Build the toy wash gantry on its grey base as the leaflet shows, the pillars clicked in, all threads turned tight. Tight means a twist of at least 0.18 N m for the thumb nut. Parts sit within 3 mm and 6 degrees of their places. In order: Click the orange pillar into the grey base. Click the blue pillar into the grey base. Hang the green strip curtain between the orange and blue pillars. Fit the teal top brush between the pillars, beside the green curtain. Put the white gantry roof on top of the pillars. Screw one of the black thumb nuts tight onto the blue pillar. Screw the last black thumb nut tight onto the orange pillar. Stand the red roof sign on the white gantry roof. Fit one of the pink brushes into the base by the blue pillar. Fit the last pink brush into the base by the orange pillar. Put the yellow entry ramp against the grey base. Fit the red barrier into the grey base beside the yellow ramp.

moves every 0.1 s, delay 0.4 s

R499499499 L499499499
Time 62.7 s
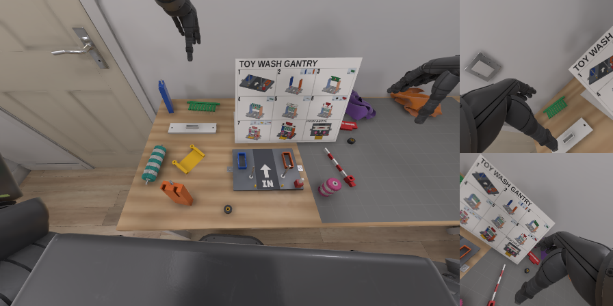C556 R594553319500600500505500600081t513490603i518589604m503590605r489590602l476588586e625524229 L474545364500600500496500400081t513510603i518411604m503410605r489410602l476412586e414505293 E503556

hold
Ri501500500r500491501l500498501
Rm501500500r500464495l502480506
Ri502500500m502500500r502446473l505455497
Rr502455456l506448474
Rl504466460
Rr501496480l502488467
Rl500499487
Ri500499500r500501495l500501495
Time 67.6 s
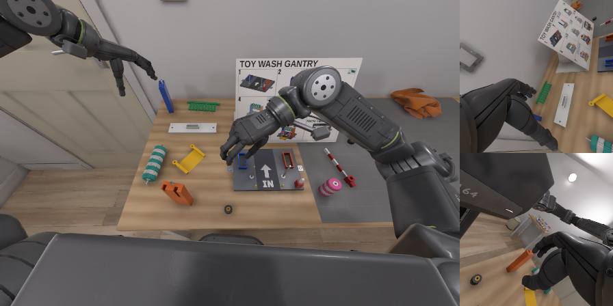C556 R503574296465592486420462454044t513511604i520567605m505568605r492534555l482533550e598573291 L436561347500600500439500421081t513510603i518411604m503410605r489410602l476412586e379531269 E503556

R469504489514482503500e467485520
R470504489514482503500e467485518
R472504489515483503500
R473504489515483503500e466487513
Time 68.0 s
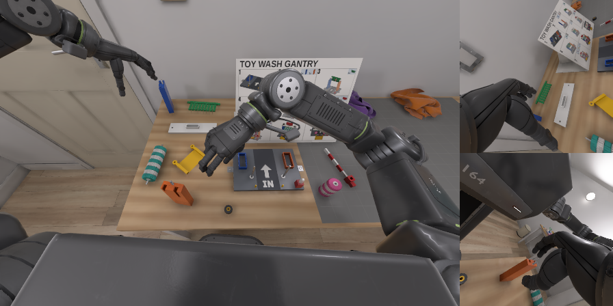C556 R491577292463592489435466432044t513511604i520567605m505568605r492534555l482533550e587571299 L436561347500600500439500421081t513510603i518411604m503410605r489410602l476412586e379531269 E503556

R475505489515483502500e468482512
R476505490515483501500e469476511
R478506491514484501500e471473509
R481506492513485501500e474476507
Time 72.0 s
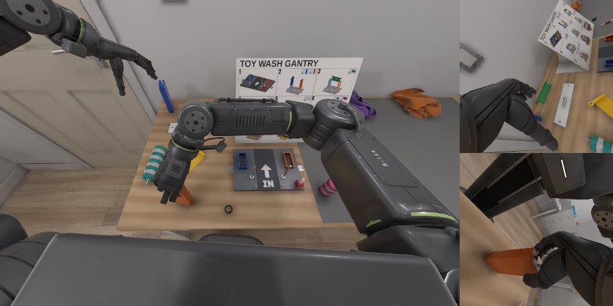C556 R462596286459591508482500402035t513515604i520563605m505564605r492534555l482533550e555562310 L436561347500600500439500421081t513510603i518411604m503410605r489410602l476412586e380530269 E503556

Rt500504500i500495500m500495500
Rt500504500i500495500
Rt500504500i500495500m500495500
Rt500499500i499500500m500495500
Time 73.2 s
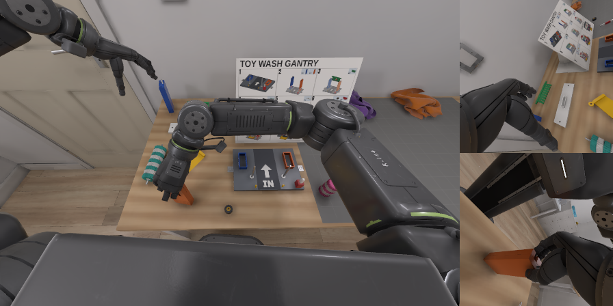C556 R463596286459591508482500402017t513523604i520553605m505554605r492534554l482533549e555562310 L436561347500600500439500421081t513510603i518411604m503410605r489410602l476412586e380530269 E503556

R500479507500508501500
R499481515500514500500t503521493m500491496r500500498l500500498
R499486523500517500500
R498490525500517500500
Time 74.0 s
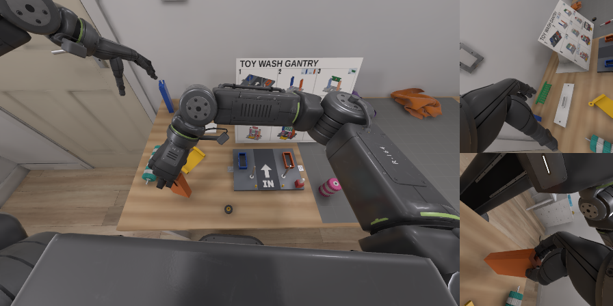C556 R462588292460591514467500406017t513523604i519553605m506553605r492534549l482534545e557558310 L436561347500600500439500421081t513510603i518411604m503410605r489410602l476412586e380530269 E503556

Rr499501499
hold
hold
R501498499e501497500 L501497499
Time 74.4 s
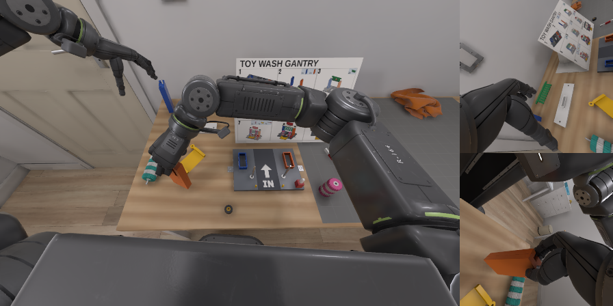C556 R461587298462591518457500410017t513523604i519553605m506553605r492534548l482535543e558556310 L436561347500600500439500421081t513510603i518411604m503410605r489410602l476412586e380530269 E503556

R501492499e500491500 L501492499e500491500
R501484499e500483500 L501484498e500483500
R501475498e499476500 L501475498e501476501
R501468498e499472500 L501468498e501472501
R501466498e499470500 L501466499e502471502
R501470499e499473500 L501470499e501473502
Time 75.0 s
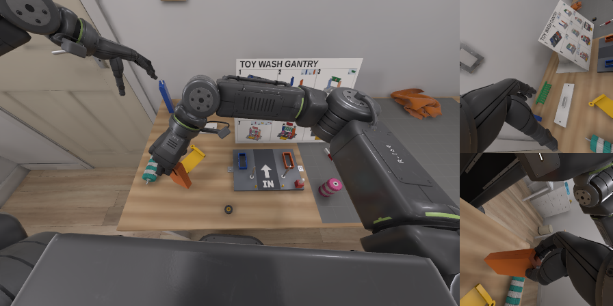C556 R461587298462591518457500410017t513523604i519553605m506553605r491535547l482535543e559556310 L436561347500600500439500421081t513510603i518411604m503410605r489410602l476412586e380530269 E503556

R501473499e499474500 L501473499e501473501
R501475499e499476500 L501475499e500475501
R501474499e499475500 L501473499e500474501
R501472499e500474500 L501472498e500473501
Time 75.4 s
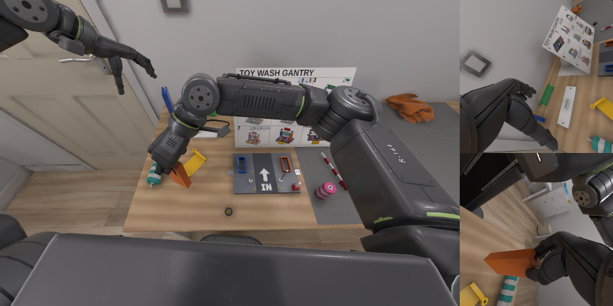C556 R461585298462591518457501410017t513523604i519553605m506553605r491535547l482535543e558555310 L436559347500600500439500421081t513510603i518411604m503410605r489410602l476412586e380530269 E503556

R501474499e500474500 L501474498e500472501
R501480499e500477500 L502480498e500476500
R501489499 L502488499e500485501
R501495499 L501495499
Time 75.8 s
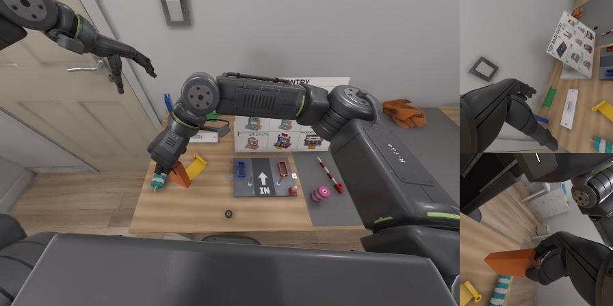C556 R461585298462591518457500410017t513523604i519553605m506553605r491535547l482535543e558555310 L436559347500600500439500421081t513510603i518411604m503410605r489410602l476412586e380530269 E503556

hold
hold
hold
hold
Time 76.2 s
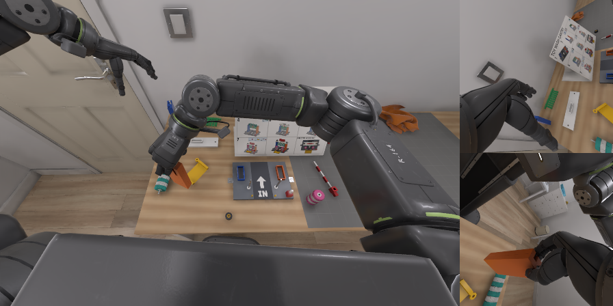C556 R461587298462591518457500410017t513523604i519553605m506553605r491535547l482535543e558556310 L436561347500600500439500421081t513510603i518411604m503410605r489410602l476412586e380530269 E503556

B500498496
B500492486
B501482471
B501473456
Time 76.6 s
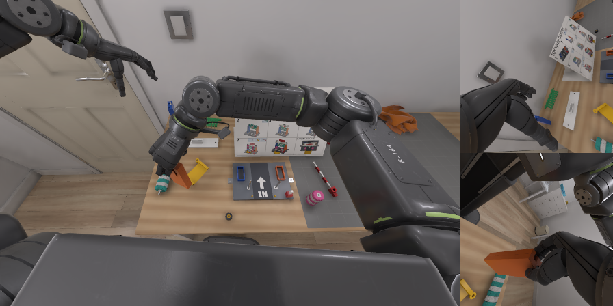C556 R461587298462591518457500410017t513523604i519553605m506553605r491535547l482535543e559556310 L436561347500600500439500421081t513510603i518411604m503410605r489410602l476412586e380531269 E503556

B500466444
B500460434
B500457428
B500456427
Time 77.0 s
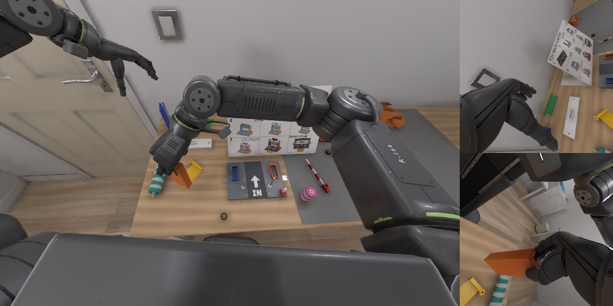C556 R462587298463591519457501410017t513523604i519553605m506553605r491535547l482535543e558556312 L437561347501600500439500421081t513510603i518411604m503410605r489410602l476412586e380530267 E503556

B499457429
B499460434
B500466442
B501473454
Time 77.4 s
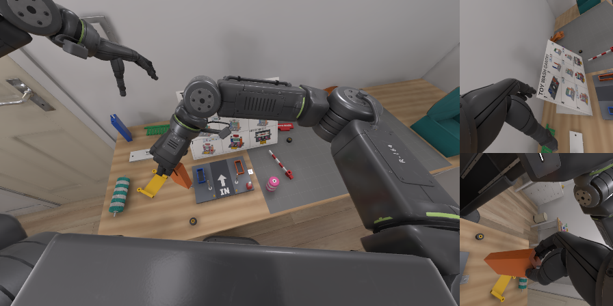C556 R462587298462591518457500410017t513523604i519553605m506553605r491535547l482535543e554556311 L436561347500600500439500421081t513510603i518411604m503410605r489410602l476412586e376530265 E503556

B501481469
B500491485
hold
hold
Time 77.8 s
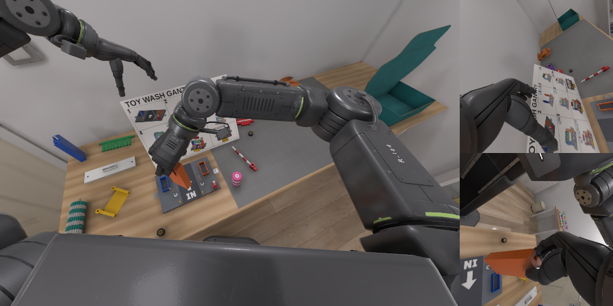C556 R461587298462591518457500410017t513523604i519553605m506553605r491535547l482535543e554555311 L435561347500600500439500421081t513510603i518411604m503410605r489410602l476412586e376531266 E503556

hold
hold
hold
hold
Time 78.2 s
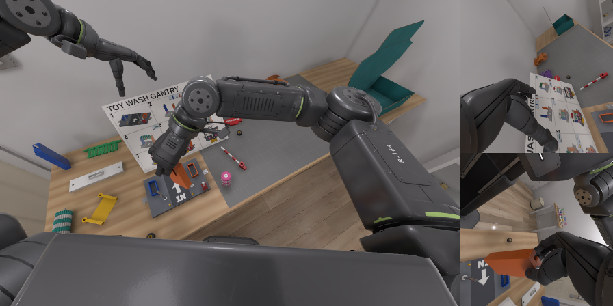C556 R461587298462591518457500410017t513523604i519553605m506553605r491535547l482535543e558556310 L436561347500600500439500421081t513510603i518411604m503410605r489410602l476412586e379531269 E503556

hold
hold
hold
hold
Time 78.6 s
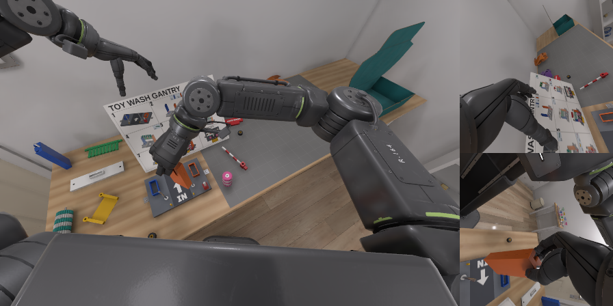C556 R461587298462591518457500410017t513523604i519553605m506553605r491535547l482535543e558556310 L436561347500600500439500421081t513510603i518411604m503410605r489410602l476412586e379530269 E503556

hold
E504500
E524500
E555500
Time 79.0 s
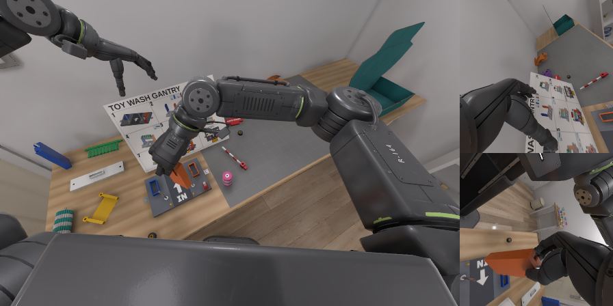C556 R461587298462591518457500410017t513523604i519553605m506553605r491535547l482535543e559556310 L436561347500600500439500421081t513510603i518411604m503410605r489410602l476412586e380531269 E503556

E586500
E604500
E602500
E579500
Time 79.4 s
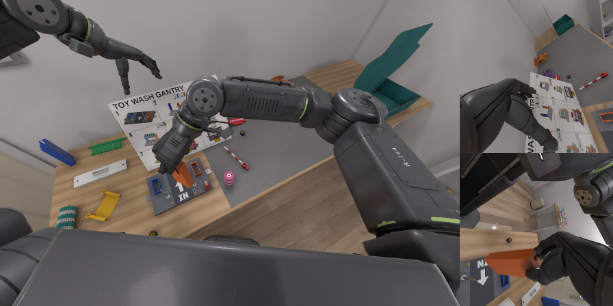C556 R464587300463591520453500412017t513523604i519553605m506553605r491535547l482535543e562556308 L441561350500600500436500424081t513510603i518411604m503410605r489410602l476412586e381531274 E506556

hold
hold
hold
hold
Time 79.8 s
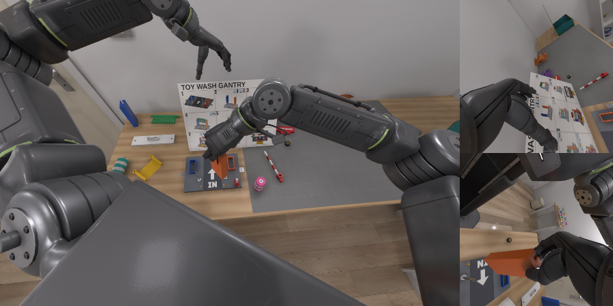C556 R494587308474591533422500438017t513523604i519553605m506553605r491535547l482535543e587556277 L493561363500600500410500455081t513510603i518411604m503410605r489410602l476412586e408531318 E529556

hold
hold
hold
R504498505500502500500
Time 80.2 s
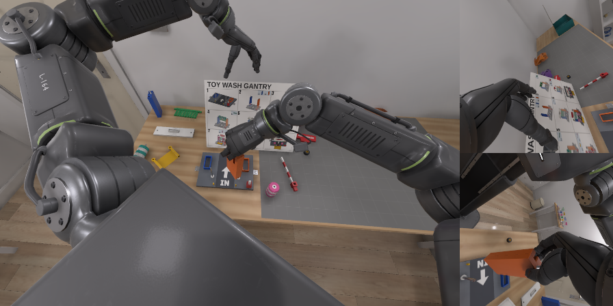C556 R503587308478591536415500447017t513523604i519553605m506553605r491535547l482535543e591556267 L508561363500600500406500466081t513510603i518411604m503410605r489410602l476412586e418531328 E536556

R508497513500504500500
R515496524500509500500
R519497533500515500500
R522506538500522500500
R522517538501527500500e504500497
R519532533501530500500e505503496
R516542527501530500500
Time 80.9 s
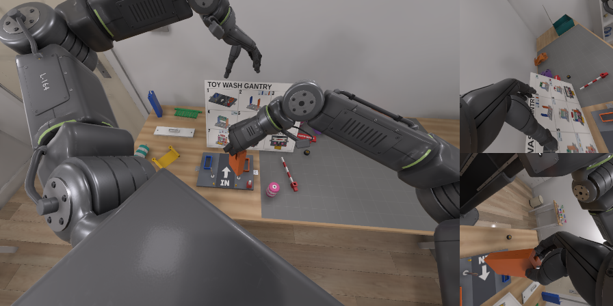C556 R506586314480591537412500452017t513523604i519553605m506553605r491535547l482535543e592555267 L508561363500600500406500466081t513510603i518411604m503410605r489410602l476412586e418531328 E536556

R512548520501527500500
R509548515501521500500
R505541509501514500500
R503531504
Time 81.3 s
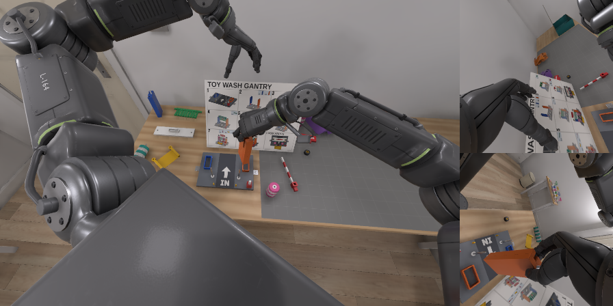C556 R512591326491591541403500477017t513523604i519553605m506553605r491535547l482535543e592555266 L508561363500600500406500466081t513510603i518411604m503410605r489410602l476412586e418530328 E536556

R501518500
R500508498500501500500
hold
hold
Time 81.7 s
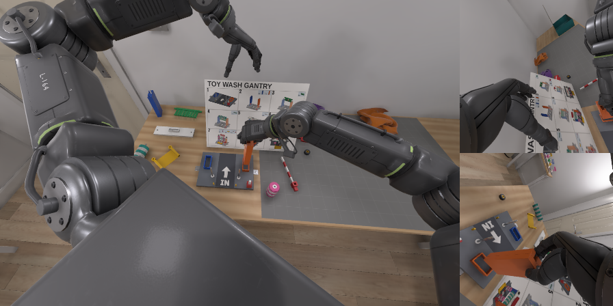C556 R516607333502591542400500504017t513523604i519553605m506553605r491535547l482535543e592560265 L508561363500600500406500466081t513510603i518411604m503410605r489410602l476412586e418530328 E536556

hold
R500500498
R500502497499500499500
R500505497
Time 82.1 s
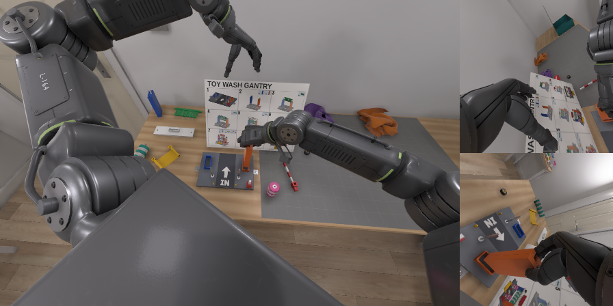C556 R516611333503591542400500507017t513523604i519553605m506553605r491535547l482535543e592562265 L508561363500600500406500466081t513510603i518411604m503410605r489410602l476412586e418530328 E536556

R500506498
R500506498
R500506498
R500506498
R500506498
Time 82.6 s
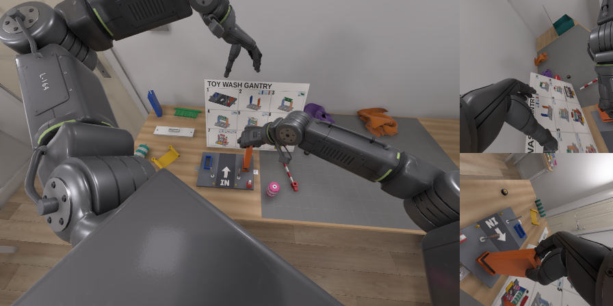C556 R516613333504591541400501507017t513523604i519553605m506553605r491535547l482535543e592563265 L508561363500600500406500466081t513510603i518411604m503410605r489410602l476412586e418530328 E536556

R500506499
R500506499
R500507499
R500507498
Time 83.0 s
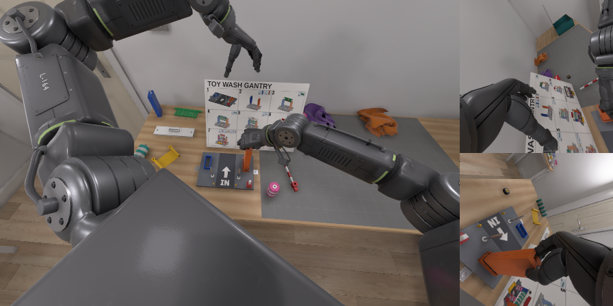C556 R516615333504591541400501507017t513523604i519553605m506553605r491535547l482535543e591564265 L508561363500600500406500466081t513510603i518411604m503410605r489410602l476412586e418530328 E536556

R500507498
R500505498t504521492i499489496r500501500
R500503498
hold
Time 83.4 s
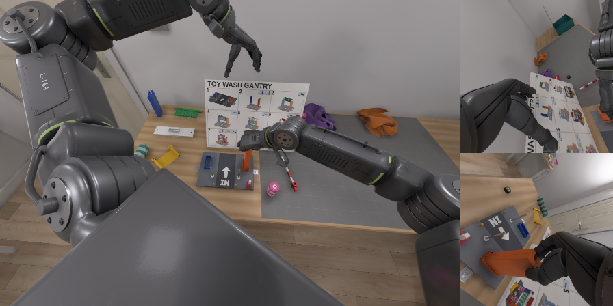C556 R516618333504591541400501507017t513523604i519553605m506553605r491535547l482535543e591565265 L508561363500600500406500466081t513510603i518411604m503410605r489410602l476412586e418530328 E536556

hold
hold
R501500499t504530487i497484494m499486493
Rt506542475i496477490m498479489
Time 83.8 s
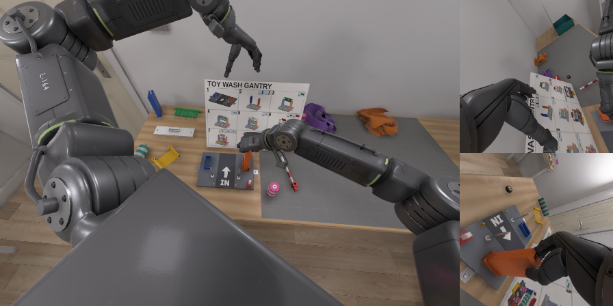C556 R516619333504591541400501507016t514524604i520553605m506553605r491536547l482535543e591567265 L508561363500600500406500466081t513510603i518411604m503410605r489410602l476412586e418530328 E536556

R501501499t507545471i496475488m498477487
R500503499t507545470i496474487m498477487e498499501
R500506499
R500508498
R501510498
R502511499
R501513499
